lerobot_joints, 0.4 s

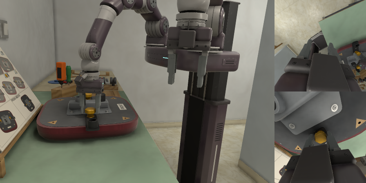R joints -30 52 29 68 0 31 145, 458 38 893, 0 0 -100, -91 42 0, 47. L joints 42 15 16 119 0 29 3, 298 405 1073, 0 0 -100, 70 -71 0, 58. Torso joints 822. Base. Camera 606 806 1156, -40 -89 -23, -92 40 4
{"right_j1.pos": -29.8, "right_j2.pos": 52.3, "right_j3.pos": 29.1, "right_j4.pos": 67.8, "right_j5.pos": -0.3, "right_j6.pos": 30.7, "right_j7.pos": 144.8, "right_grip.pos": 50, "left_j1.pos": 42.1, "left_j2.pos": 15.2, "left_j3.pos": 16.5, "left_j4.pos": 118.8, "left_j5.pos": -0.4, "left_j6.pos": 29.2, "left_j7.pos": 3.0, "left_grip.pos": 61, "t1.pos": 822.4, "forward.pos": 0.0, "left.pos": 0.0, "turn_left.pos": 0.0}

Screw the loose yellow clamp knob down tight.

{"right_j1.pos": -29.9, "right_j2.pos": 52.3, "right_j3.pos": 29.1, "right_j4.pos": 67.9, "right_j5.pos": -0.5, "right_j6.pos": 30.6, "right_j7.pos": 90.4, "right_grip.pos": 50, "left_j1.pos": 42.1, "left_j2.pos": 15.2, "left_j3.pos": 16.5, "left_j4.pos": 118.8, "left_j5.pos": -0.4, "left_j6.pos": 29.2, "left_j7.pos": 3.0, "left_grip.pos": 61, "t1.pos": 822.4, "forward.pos": 0.1, "left.pos": -0.2, "turn_left.pos": 0.0}
